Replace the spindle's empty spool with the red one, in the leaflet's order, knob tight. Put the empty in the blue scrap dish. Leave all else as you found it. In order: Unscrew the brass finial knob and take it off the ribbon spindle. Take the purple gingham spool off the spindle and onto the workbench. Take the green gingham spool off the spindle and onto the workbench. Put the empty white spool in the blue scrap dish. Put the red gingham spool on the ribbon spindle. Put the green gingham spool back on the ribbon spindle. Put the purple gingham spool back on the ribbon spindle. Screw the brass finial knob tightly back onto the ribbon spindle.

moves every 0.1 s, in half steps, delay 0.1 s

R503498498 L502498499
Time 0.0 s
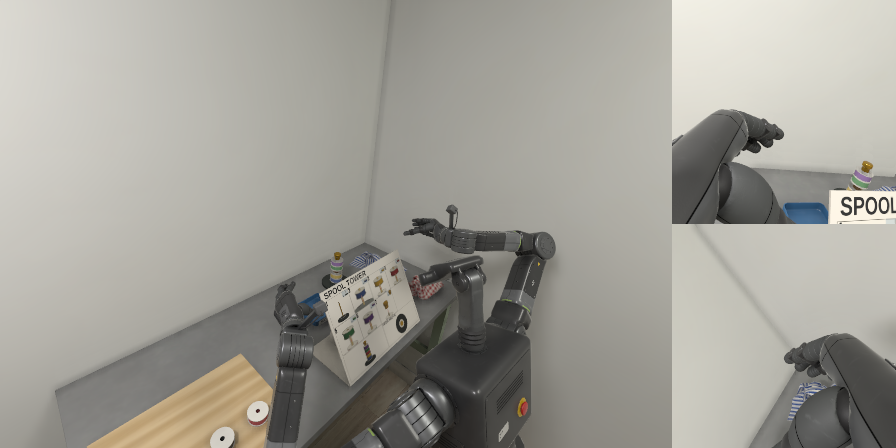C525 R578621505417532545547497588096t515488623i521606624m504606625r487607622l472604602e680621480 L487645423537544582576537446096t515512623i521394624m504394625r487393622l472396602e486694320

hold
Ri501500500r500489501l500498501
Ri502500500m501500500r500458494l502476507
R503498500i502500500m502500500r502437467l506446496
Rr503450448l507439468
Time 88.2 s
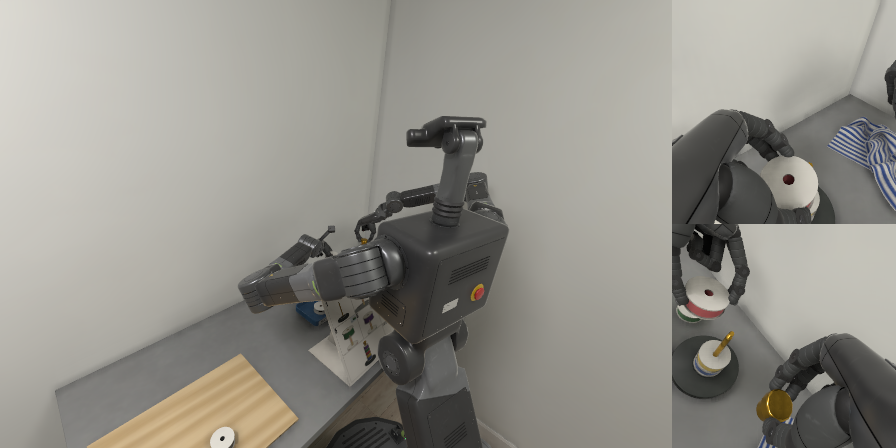C525 R542658548500600500409500542023t515527624i525565626m505565625r489543556l478542551e636583523 L507669533559575530538508408045t516484625i524423625m506425625r490457556l478458551e461634424

L522508539
L509506516e516498521
L502502503
hold
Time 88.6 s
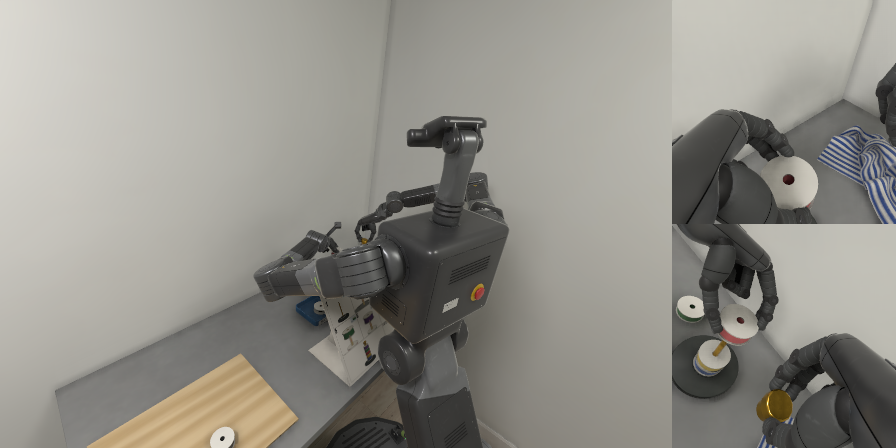C525 R542658548500600500409500542023t515527624i525565626m505565625r489543556l478542551e636583523 L512670541559575531538508408045t516484625i524423625m506425625r490457556l478458551e465634429

Lt499488498
hold
hold
hold
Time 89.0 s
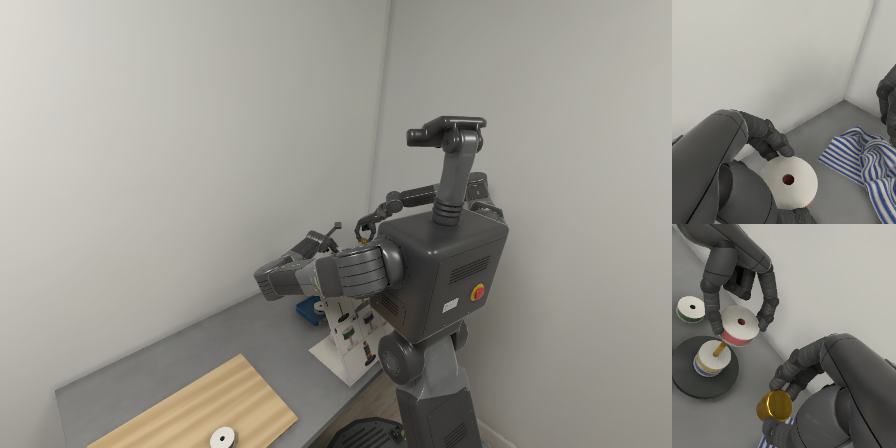C525 R542658548500600500409500542023t515527624i525565626m505565625r489543556l478542551e636583523 L512670541559575531538508408045t515484624i524423625m506425625r490457556l478458551e465634429

L501496494
hold
hold
hold
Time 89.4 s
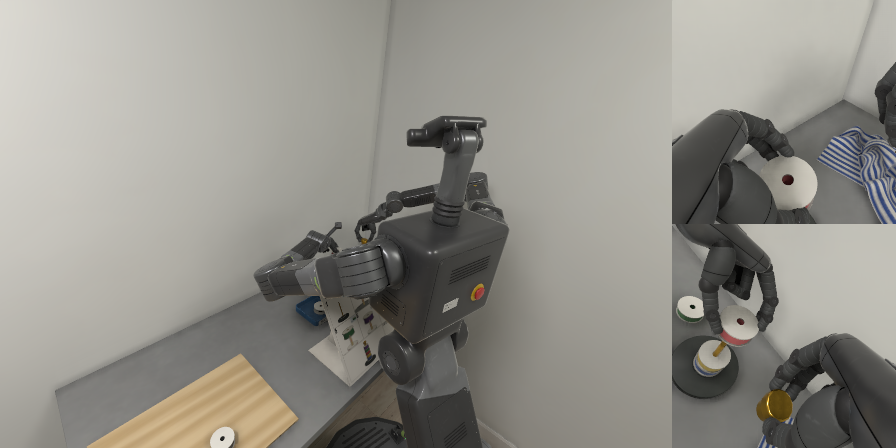C525 R542658548500600500409500542023t515527624i525565626m505565625r489543556l478542551e636583523 L512670541559575531538508408045t515484624i524423625m506425625r490457556l478458551e465634429

L500502497497500502500t502489499
L502506496494500505500
L502514496
L500522497
L499528496
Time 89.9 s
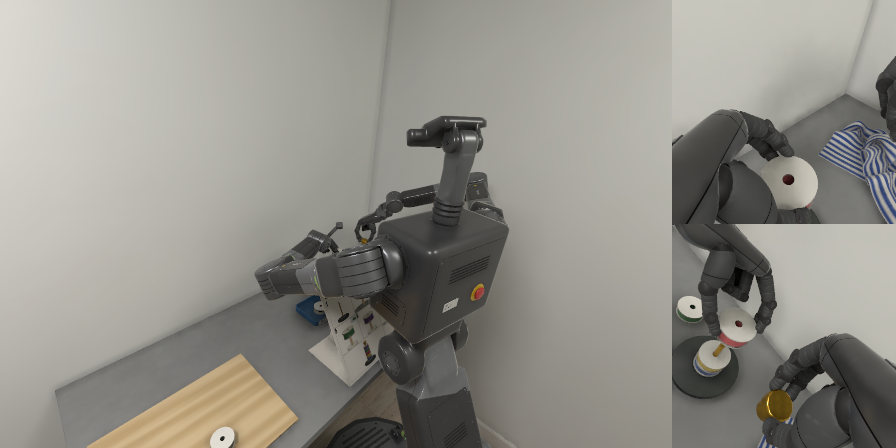C525 R542658548500600500409500542023t515527624i525565626m505565625r489543556l478542551e636583523 L512673541557577528538506408045t516484624i524423625m506425625r490457556l478458551e466634430

L499530496
L499542496
L500552497
L500560497
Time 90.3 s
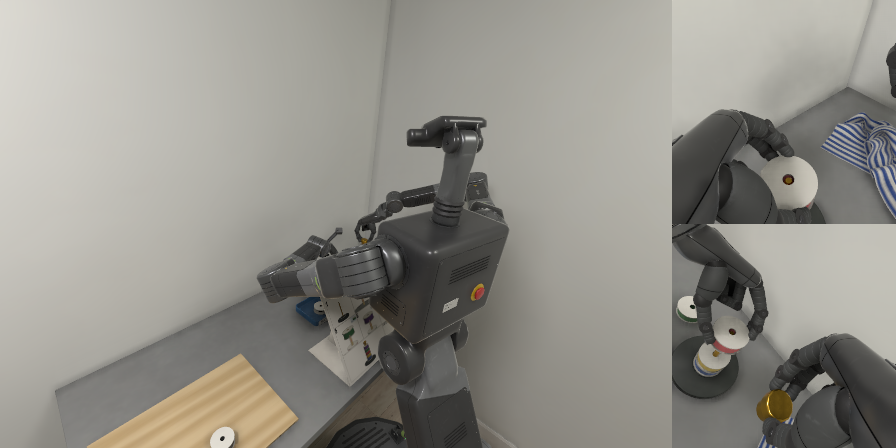C525 R542658548500600500409500542023t515527624i525565626m505565625r489543556l478542551e636583523 L512680540557577528538506408045t516484624i524423625m506425625r490457556l478458551e468637429

L500558497
Rt501515496i498491497 L498548497
L498534497
L500516497
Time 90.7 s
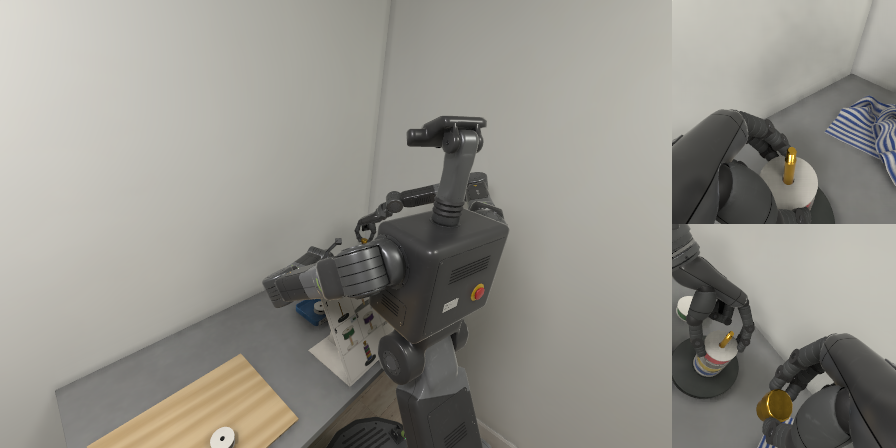C525 R542658548500600500409500542023t515527624i525565625m505565625r489543556l478542551e636583523 L512691540558577528538506408045t516484624i524423625m506425625r490457556l478458551e471641430

L500506497
hold
hold
hold
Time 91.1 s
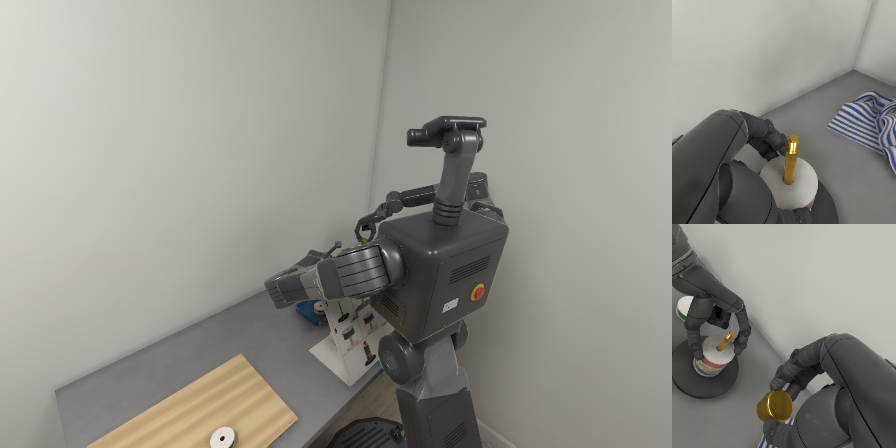C525 R542658548500600500409500542023t515527624i524565625m505565625r489543556l478542551e636583523 L512693540557577528538506408045t516484624i524423625m506425625r490457556l478458551e472641430

hold
Lt500492499i499504499m500504499
L500496497501500502500t500498500i500501500m500501500
Lt500501500i500499500m500499500e496492505
L500498497501502502500t500501500i500499500m500499500
Lt500502500i500498500m500498500
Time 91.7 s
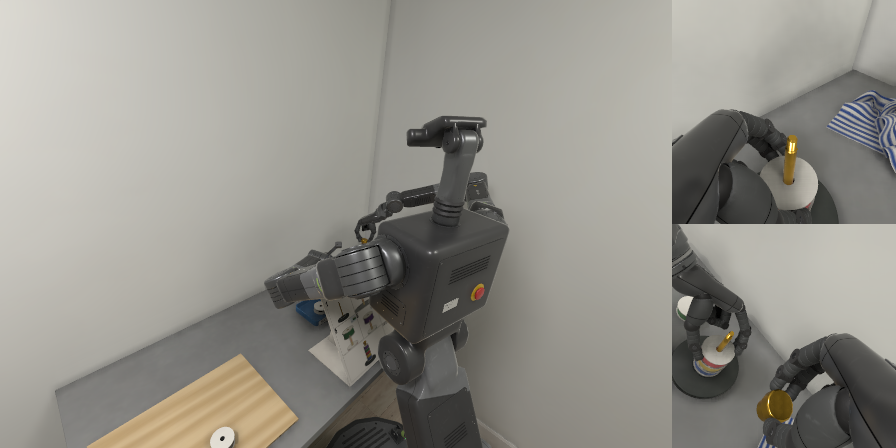C525 R542658548500600500409500542023t515527624i524565625m505565625r489543556l478542551e636583523 L512693540557577529537507407048t516486624i524422625m506423625r490457556l478458551e471640430

L498496497t500502500i500498500m500497500
L490486493t500506500i500494500m500492500r500501502l500501501
L480472487t500510500i500489500m500488500r500503503l500502504
L464450479t500513500i500486500m500485500r500502506l501503504
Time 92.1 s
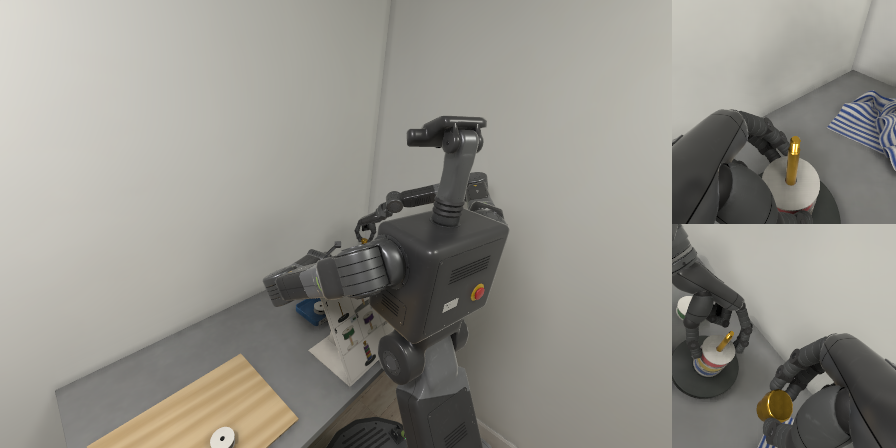C525 R542658548500600500409500542023t515527624i524565625m505565625r489543556l478542551e636583523 L510690540557577528537507407061t515492624i524415625m507416626r490458558l478459552e469639429

L451438472r500501505l501501505
L429442466500502497500r500501504
L414464462498504494500r500501503l500500503
L401500462498506491500r500500502
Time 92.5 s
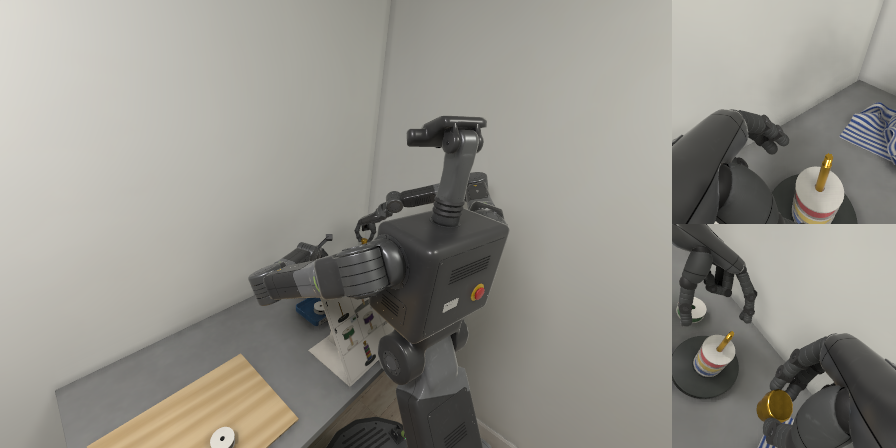C525 R542658548500600500409500542023t515527624i524565625m505565625r489543556l478542551e636583523 L498681534558577528536506407081t515501624i524405625m507405626r490460564l478460557e459632422

L401528464497508490500r500500502l500500502
L398546464497508490500
L405548466497508490500r500500501l501500501
L416554468498506491500
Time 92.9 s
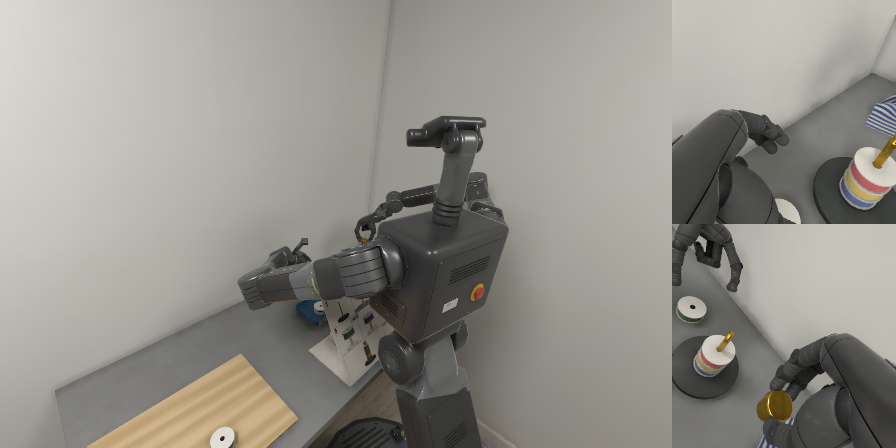C525 R542658548500600500409500542023t515527624i524565625m505565625r489543556l478542551e636583523 L479688527564573523532502405081t515502624i524405625m507405626r490460566l478460559e458635417

L439552476498506491500
L474544485
L502532496
L511518502
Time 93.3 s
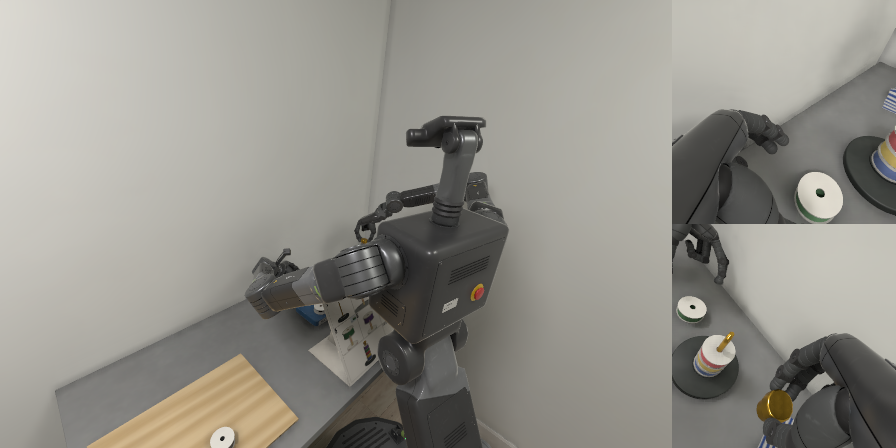C525 R542658548500600500409500542023t515527624i524565625m505565625r489543556l478542551e636583523 L472698524568570521530500404081t515502624i524405625m507405625r490460566l479461559e463641419

hold
hold
hold
hold
L510508500
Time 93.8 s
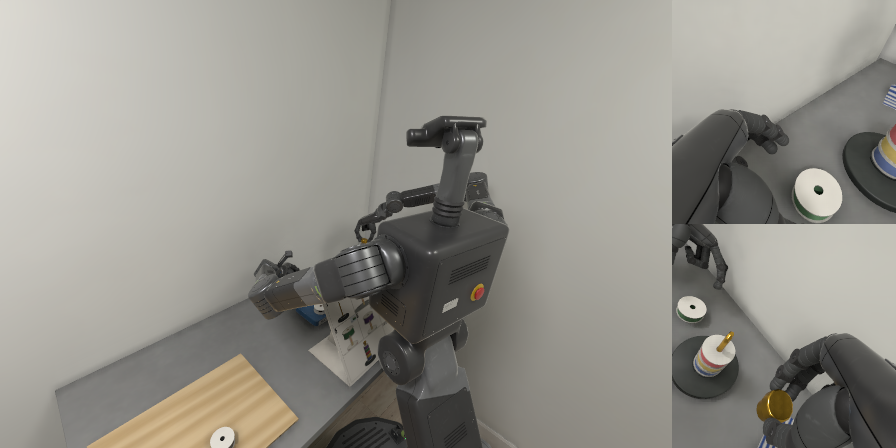C525 R542658548500600500409500542023t515527624i524565625m505565625r489543556l478542551e636583523 L472698525568571521530500405081t515502624i524405625m507405625r490460566l479461559e464641419

L522520503t500497500i500503500m500502500
L536532505t500498500i500501500m500501500
L542536509499498498500t500493501i499503501m500503500r500499499l500500499
L538536507t499497500i500503500m500504500r500500501l500501500
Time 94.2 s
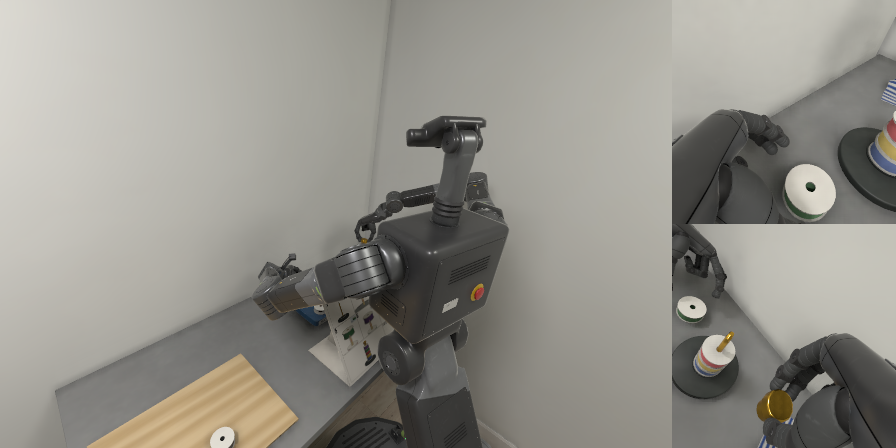C525 R542658548500600500409500542023t515527624i524565625m505565625r489543556l478542551e636583523 L478704526568570521530499405077t516499625i524407626m506406625r490460566l479461559e468644421

L528526507t500496500m500502500r500499500
L514514502t500501500i500499500m500501500r500500501l500500501
Lt500496500i500503500m500506500
Lt500491500i500509500m500512500
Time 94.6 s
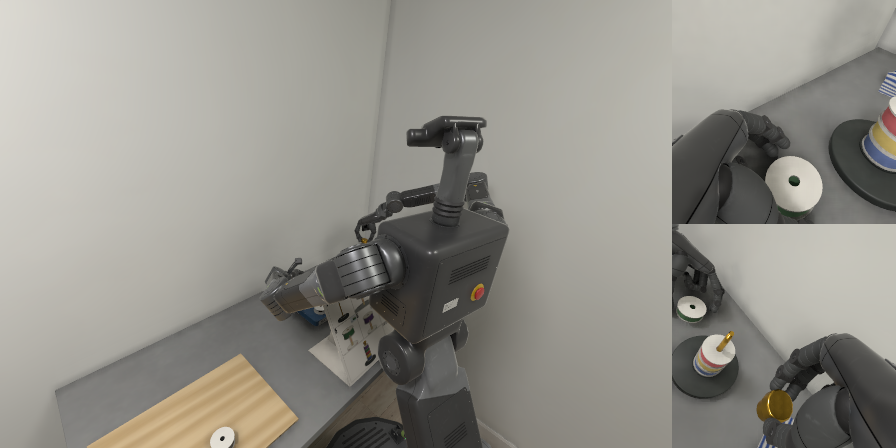C525 R542658548500600500409500542023t515527624i524565625m505565625r489543556l478542551e636583523 L481708527568570521530499405071t515496625i524409626m506410626r490460566l479461560e471646423

Li500510500m500512500
Lt500491500i500511500m500512500
L500498497501502502500t500491500i500511500m500506500
Lt500492500i500505500m500505500
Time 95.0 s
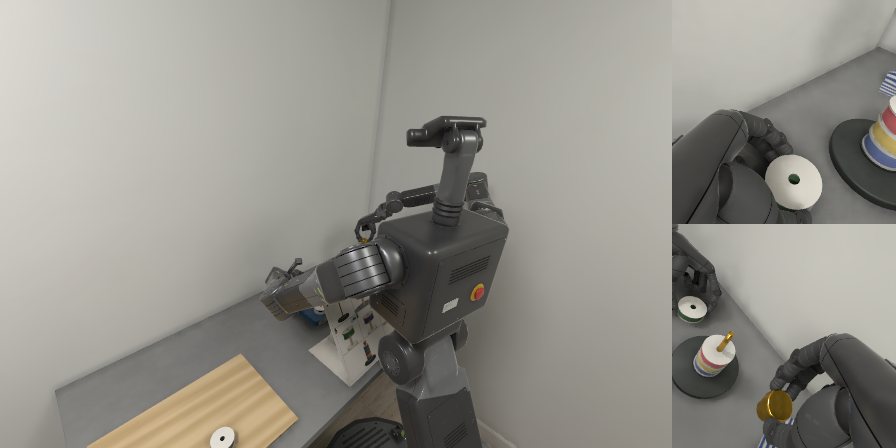C525 R542658548500600500409500542023t515527624i524565625m505565625r489543556l478542551e636583523 L481708527568571521530499405048t515486625i524422626m507424626r490460566l479461560e471646423

Rt503515496m501494497 L500496497t500500499i500500499m500502499
L500484497502500499500t501495499i499502499m500504499r500500498l500500498
L500466497t501491498i499505499m499505498r500500497
L499440498t501489499l501500497e460474483
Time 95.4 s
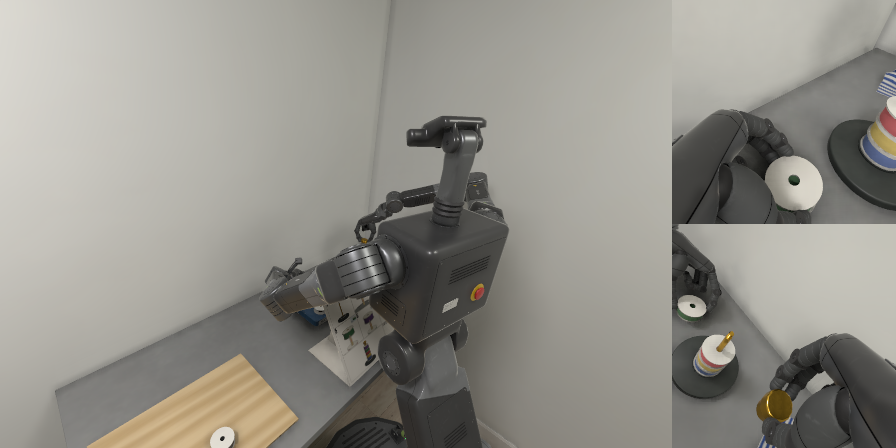C525 R542658548500600500409500542023t516527624i525565625m506565625r489543556l478542551e636583523 L482704527568570521530500405047t515485624i524422625m506425625r490460564l479461558e469645422

L499420498t501488499i500507500m500507499r500500497
L499400498m500507499r500500497l501499497
L502392496i499508499r500500497
L507388500i499507499r500500497l500500498
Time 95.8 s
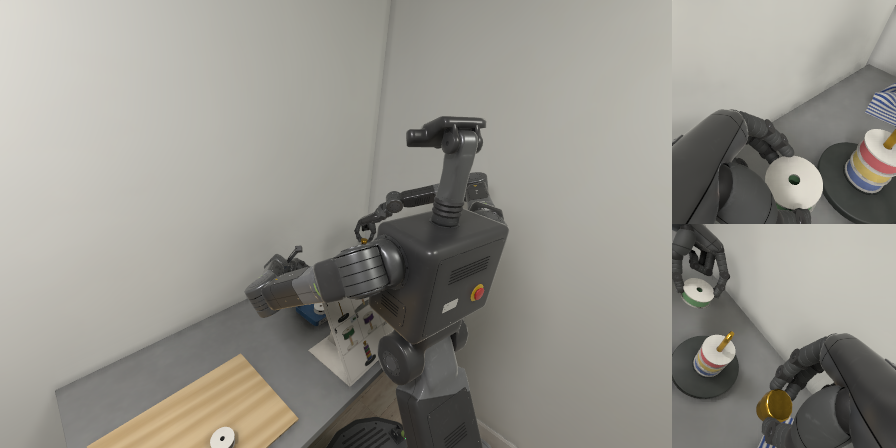C525 R542658548500600500409500542023t516527624i525565625m506565625r489543556l478542551e636584523 L481688527568570521530500405046t515485624i524423626m506426626r490460561l479460555e459637418

L518390504500500500500r500500497l500500498e459436496
L542404516500496500500
L566424525500494500500r500499498l500499498
L587454532499492498500
